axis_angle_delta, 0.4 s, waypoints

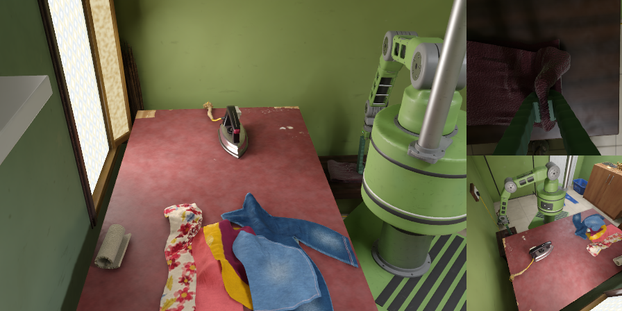R 427 -477 468, 0 0 -100, -66 -75 0, 7. Camera -276 1202 1638, 57 -62 -54, -74 -67 -1

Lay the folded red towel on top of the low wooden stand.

position: -0.4 0.2 -0.5; rotation: -0.02 -0.02 1.00 4.4; gripper: 0.0
